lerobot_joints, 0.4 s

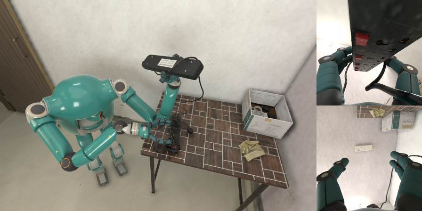R joints 98 10 -47 93 18 -47 -50, 538 306 289, 53 84 -11, -84 54 1, 99, tips 0 -58 146, 12 57 147, -12 58 147. L joints 78 34 48 118 86 -52 18, 465 350 607, 44 -45 78, 11 -83 -55, 63, tips 0 38 145, 12 -40 146, -12 -44 146. Torso joints 355. Camera 977 -9 972, -63 37 -68, 51 86 0
{"right_j1.pos": 97.9, "right_j2.pos": 10.0, "right_j3.pos": -46.8, "right_j4.pos": 92.6, "right_j5.pos": 18.1, "right_j6.pos": -46.5, "right_j7.pos": -49.6, "right_grip.pos": 78, "right_thumb_x.pos": 0.0, "right_thumb_y.pos": -58.4, "right_thumb_z.pos": 145.7, "right_index_x.pos": 11.5, "right_index_y.pos": 57.0, "right_index_z.pos": 147.0, "right_middle_x.pos": -11.5, "right_middle_y.pos": 57.6, "right_middle_z.pos": 147.0, "left_j1.pos": 78.2, "left_j2.pos": 34.1, "left_j3.pos": 48.3, "left_j4.pos": 117.6, "left_j5.pos": 86.0, "left_j6.pos": -52.4, "left_j7.pos": 18.3, "left_grip.pos": 50, "left_thumb_x.pos": 0.0, "left_thumb_y.pos": 38.1, "left_thumb_z.pos": 144.6, "left_index_x.pos": 11.5, "left_index_y.pos": -40.5, "left_index_z.pos": 146.3, "left_middle_x.pos": -11.5, "left_middle_y.pos": -44.3, "left_middle_z.pos": 146.5, "t1.pos": 354.9}

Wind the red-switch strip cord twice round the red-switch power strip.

{"right_j1.pos": 97.9, "right_j2.pos": 10.1, "right_j3.pos": -46.7, "right_j4.pos": 92.6, "right_j5.pos": 18.2, "right_j6.pos": -46.5, "right_j7.pos": -49.7, "right_grip.pos": 78, "right_thumb_x.pos": 0.0, "right_thumb_y.pos": -58.1, "right_thumb_z.pos": 145.5, "right_index_x.pos": 11.5, "right_index_y.pos": 57.3, "right_index_z.pos": 146.9, "right_middle_x.pos": -11.5, "right_middle_y.pos": 57.9, "right_middle_z.pos": 146.9, "left_j1.pos": 78.7, "left_j2.pos": 34.7, "left_j3.pos": 47.9, "left_j4.pos": 117.8, "left_j5.pos": 85.1, "left_j6.pos": -53.0, "left_j7.pos": 19.4, "left_grip.pos": 39, "left_thumb_x.pos": 0.0, "left_thumb_y.pos": 8.1, "left_thumb_z.pos": 136.6, "left_index_x.pos": 11.5, "left_index_y.pos": -16.0, "left_index_z.pos": 141.4, "left_middle_x.pos": -11.5, "left_middle_y.pos": -16.0, "left_middle_z.pos": 142.3, "t1.pos": 354.4}
